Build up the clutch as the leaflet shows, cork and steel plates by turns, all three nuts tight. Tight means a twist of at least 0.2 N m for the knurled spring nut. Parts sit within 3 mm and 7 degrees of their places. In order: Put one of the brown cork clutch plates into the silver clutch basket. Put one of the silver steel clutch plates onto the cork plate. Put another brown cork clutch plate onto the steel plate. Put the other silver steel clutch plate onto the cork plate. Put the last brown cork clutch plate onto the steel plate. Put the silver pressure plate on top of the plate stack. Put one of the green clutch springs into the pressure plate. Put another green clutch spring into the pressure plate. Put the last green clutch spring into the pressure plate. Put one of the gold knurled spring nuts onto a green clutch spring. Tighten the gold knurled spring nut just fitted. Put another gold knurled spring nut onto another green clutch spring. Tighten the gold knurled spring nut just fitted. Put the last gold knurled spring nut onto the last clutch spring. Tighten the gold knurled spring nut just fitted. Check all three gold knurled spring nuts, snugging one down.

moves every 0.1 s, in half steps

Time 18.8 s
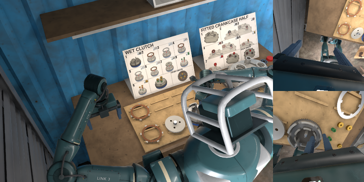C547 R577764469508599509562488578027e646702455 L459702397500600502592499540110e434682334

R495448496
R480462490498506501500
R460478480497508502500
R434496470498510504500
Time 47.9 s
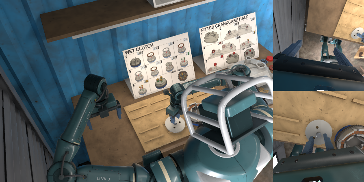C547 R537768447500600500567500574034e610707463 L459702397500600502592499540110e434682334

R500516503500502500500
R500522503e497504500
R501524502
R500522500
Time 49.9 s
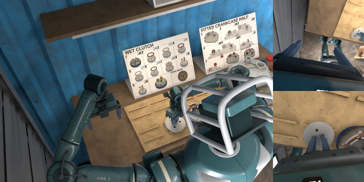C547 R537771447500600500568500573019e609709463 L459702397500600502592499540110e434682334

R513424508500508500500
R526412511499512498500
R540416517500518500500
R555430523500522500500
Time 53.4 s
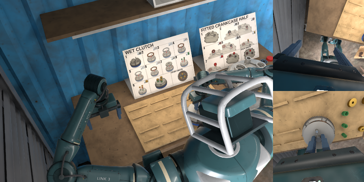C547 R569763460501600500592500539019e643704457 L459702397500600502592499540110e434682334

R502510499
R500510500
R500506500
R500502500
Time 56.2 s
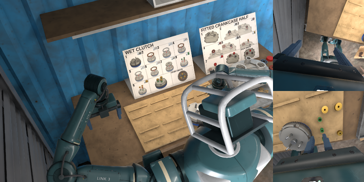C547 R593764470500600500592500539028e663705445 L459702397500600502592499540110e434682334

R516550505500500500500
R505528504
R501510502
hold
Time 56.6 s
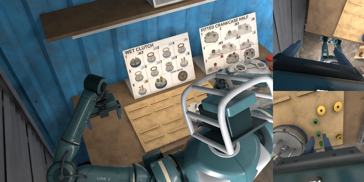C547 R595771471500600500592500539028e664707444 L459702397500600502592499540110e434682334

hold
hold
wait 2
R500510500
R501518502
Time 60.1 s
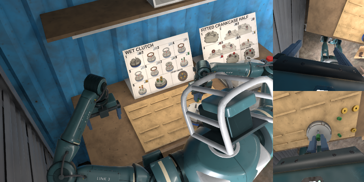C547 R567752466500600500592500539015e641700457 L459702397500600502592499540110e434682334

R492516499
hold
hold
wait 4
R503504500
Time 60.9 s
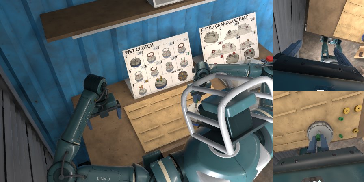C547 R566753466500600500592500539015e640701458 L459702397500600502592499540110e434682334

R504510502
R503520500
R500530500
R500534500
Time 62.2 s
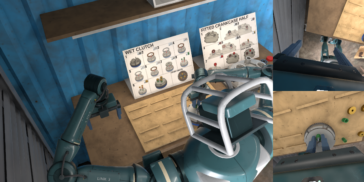C547 R567764466500600500592500539023e641704458 L459702397500600502592499540110e434682334

hold
hold
hold
hold
R500480500500500500505
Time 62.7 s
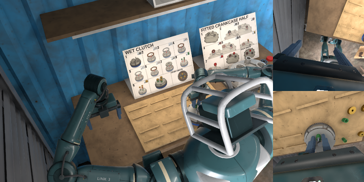C547 R567763466500600500592500539022e641704458 L459702397500600502592499540110e434683334

R502460499500498500500
R509456498500494500500
R522466496500490500500
R545476493500484500500
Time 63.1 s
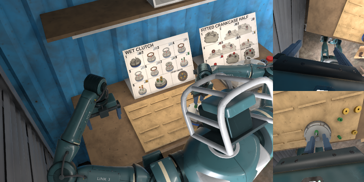C547 R570755465500600500590500544027e643701457 L459702397500600502592499540110e434683334

R569484488500480500500
R585494486500476500500
R592508486499474498500
R585524486499476498500
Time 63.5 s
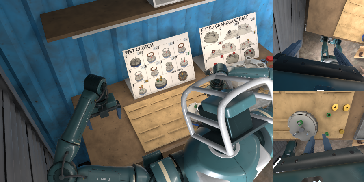C547 R589755462500600500581500559027e659702448 L459702397500600502592499540110e434683334

R570540487500480500500
R553554490500484500500
R538560494499488498500e527510472
R522554496499490498500
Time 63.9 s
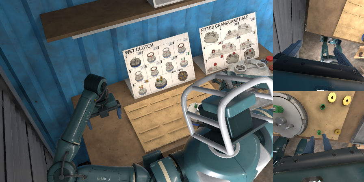C547 R599766460500600500573500568027e670706438 L459702397500600502592499540110e434682334

R509542498
R502526499
R500510500
hold
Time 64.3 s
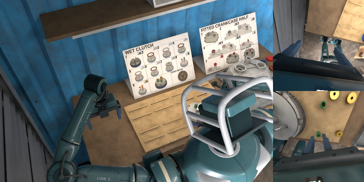C547 R600771460500600500572500569027e670707438 L459702397500600502592499540110e434682334

R500500500
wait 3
R500508500
R500518500500498500500
R500522500
R500520500
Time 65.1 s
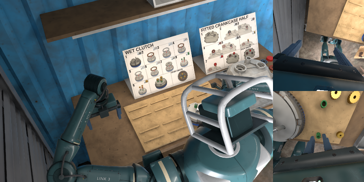C547 R600774460500600500572500570027e670708438 L459702397500600502592499540110e434682334

R500518500
R500514500
R500508500
hold
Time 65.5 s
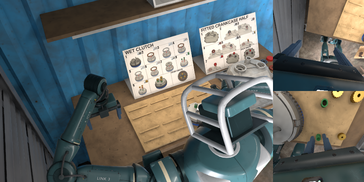C547 R600777460500600500572500570027e670709438 L459702397500600502592499540110e434682334

hold
hold
R500500500500500500473
hold
hold
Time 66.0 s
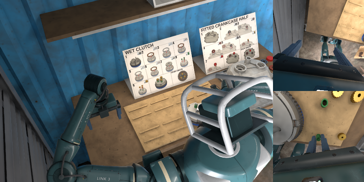C547 R600777460500600500572500570017e670709438 L459702397500600502592499540110e434682334

hold
hold
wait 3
R493476500500496500500
R484450499500490500500
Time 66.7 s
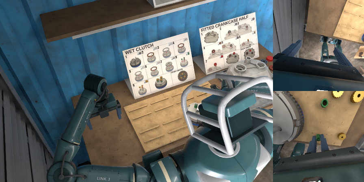C547 R599775460500600500571500570014e669708439 L459702397500600502592499540110e434682334

R468430497500484500500
R452420496500480500500
R435416497500474500500e450468543
R426424496500472500500
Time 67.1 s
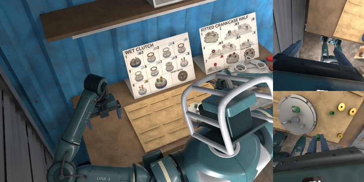C547 R589759460500600500560500580014e663704445 L459702397500600502592499540110e434682334

R431444495500474500500
R441468495500476500500
R460496497500480500500
R477514500500488500500
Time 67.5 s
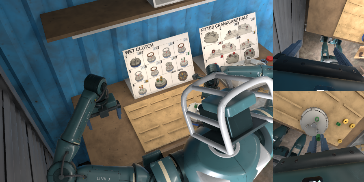C547 R577751459500600500544500590014e651700453 L459702397500600502592499540110e434682334

R490516500500494500500
R497508500
hold
hold
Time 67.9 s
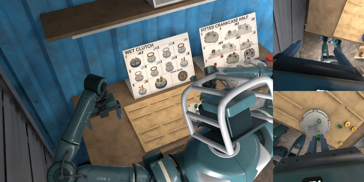C547 R576753459500600500542500591014e650701453 L459702397500600502592499540110e434682334

hold
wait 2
R503502500
R504508502498500501500
R504520502
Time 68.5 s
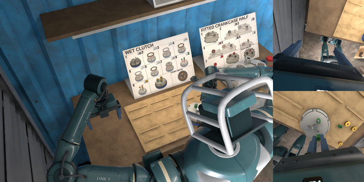C547 R576755459500600500542500591014e650701453 L459702397500600502592499540110e434682334

R501530502
R500534500
R499534498
R499528498
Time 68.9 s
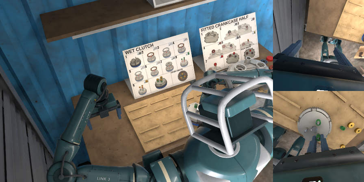C547 R576762459500600499542501591014e651704453 L459702397500600502592499540110e434682334

R500518500
R500510500
hold
hold
R500500500
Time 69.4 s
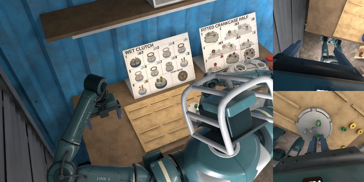C547 R576764459500600500542500591014e651705453 L459702397500600502592499540110e434682334

R500500500500500500515
R500500500500500500508
hold
hold
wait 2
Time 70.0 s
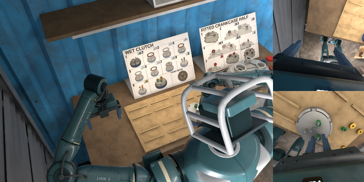C547 R576764459500600500542500591022e651705453 L459702397500600502592499540110e434682334

R500478500500500500505
R501458502
R505454506500510500500
R509464516500524500500
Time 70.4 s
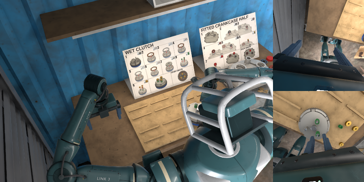C547 R577756460500600500547500588027e651703453 L459702397500600502592499540110e434682334

R522480536500540500500e517486490
R535496556500556500500
R547516572500568500500
R551536577500570500500
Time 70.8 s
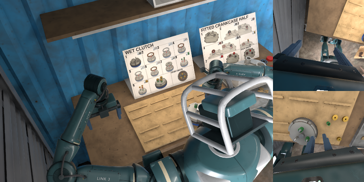C547 R583755470500600500575501566027e655702450 L459702397500600502592499540110e434682334

R542552566502560499500
R529560548502548499500
R516558528502532499500
R510546513500520500500
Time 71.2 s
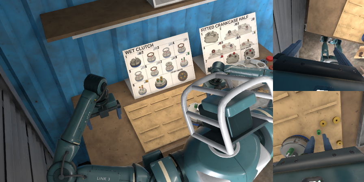C547 R590769482500600500595500532027e657706449 L459702397500600502592499540110e434682334

R502528503501510502500
hold
R500502500
hold
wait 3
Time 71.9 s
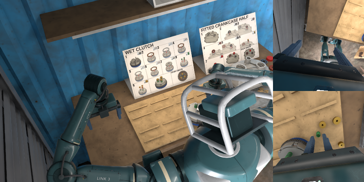C547 R591771482500600500595500530027e657708449 L459702397500600502592499540110e434682334

R500508500499500498500
R497518500
R497522500
R500520500
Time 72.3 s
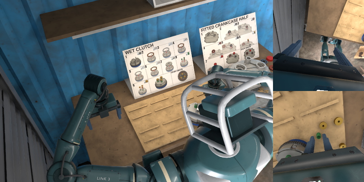C547 R590775482500600500596500530027e657709450 L459702397500600502592499540110e434682334

R502518499
R500514500
R498508501
hold
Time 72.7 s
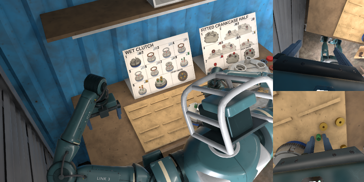C547 R590777482500600500596500530027e656710450 L459702397500600502592499540110e434682334

hold
hold
R500500500500500500473
hold
hold
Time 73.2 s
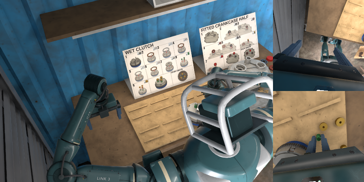C547 R590777482500600500596500530016e656710450 L459702397500600502592499540110e434682334

hold
hold
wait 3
R495478494500508500500
R489456486500516500500
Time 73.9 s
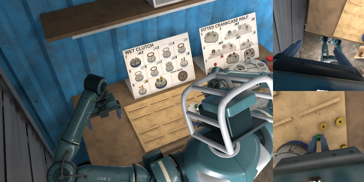C547 R590776481500600500596500527015e656709450 L459702397500600502592499540110e434682334

R476438475500524500500e496474505
R465432464500530500500
R457428453500534500500
R453434448500534500500
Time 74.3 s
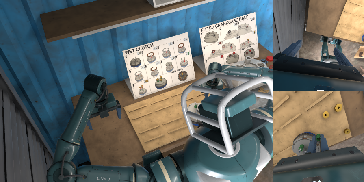C547 R585763476500600500599500510015e654704451 L459702397500600502592499540110e434682334

R449440443500534500500
R449448443500536500500
R452460446500536500500
R453472451498534501500e460480517
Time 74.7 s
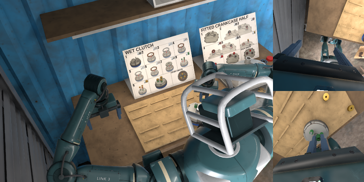C547 R573750462500600501598500481015e647699455 L459702397500600502592499540110e434682334

R460490457498530501500e461484515
R470508467500528500500
R481522479500520500500
R490528490498514501500
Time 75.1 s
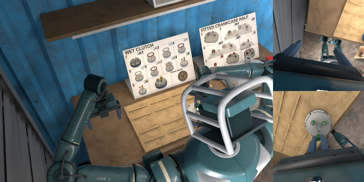C547 R566751455501600500592500462015e640698458 L459702397500600502592499540110e434682334

R496520495
R499510498
hold
hold
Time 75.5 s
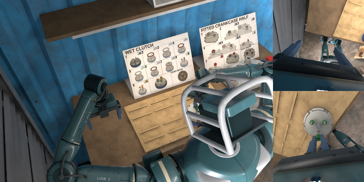C547 R565753454500600500591500459015e640699458 L459702397500600502592499540110e434682334

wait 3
R500502500
R500508503500502500500
R501520502
R500530500
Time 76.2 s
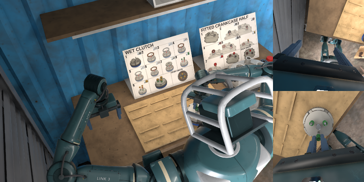C547 R565756454500600500591500458015e640700458 L459702397500600502592499540110e434682334

R500534500
R500532500
R500526500
R500520500
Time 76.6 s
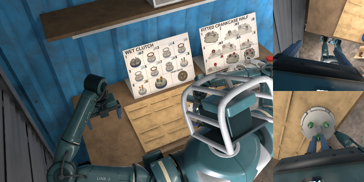C547 R565763454500600500591500458015e640703458 L459702397500600502592499540110e434682334

R500510500
hold
hold
hold
R500500500500500500515
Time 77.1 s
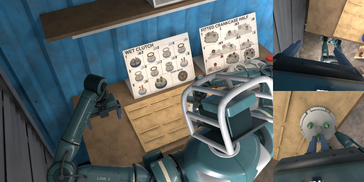C547 R565764454500600500591500458015e640704458 L459702397500600502592499540110e434682334

R500500500500500500507
hold
hold
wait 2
R500476500500498500512
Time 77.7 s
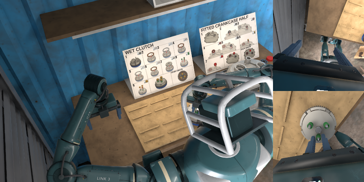C547 R565763454500600500591500458022e640704458 L459702397500600502592499540110e434682334

R501452502500494500500
R507444510500488500500
R514450519500482500500
R527466535500476500500e526482488
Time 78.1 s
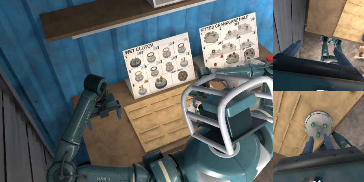C547 R567752457500600500595500468034e642700457 L459702397500600502592499540110e434682334

R536484548500470500500
R545504559500464500500
R550522565502462499500
R551536567502462499500
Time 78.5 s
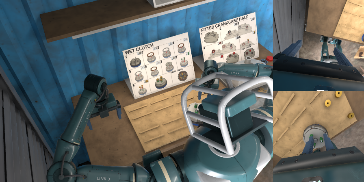C547 R576753468500600500600500490034e649701454 L459702397500600502592499540110e434682334

R552544569500462500500
R552550566500462500500
R551554564502462499500
R545552559502464499500
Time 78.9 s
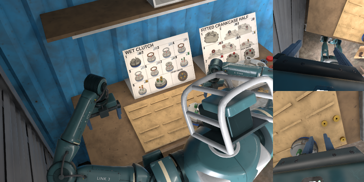C547 R588765484500600500598500522034e655705451 L459702397500600502592499540110e434682334

R539548551502466499500
R527538535502472499500
R514522519500480500500
R505510506
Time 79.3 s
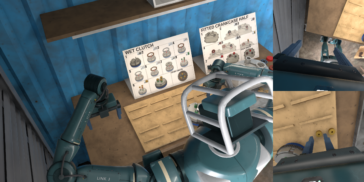C547 R593772491500600500592500538034e655708450 L459702397500600502592499540110e434682334

R501504502
R500502500
hold
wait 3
R500508500
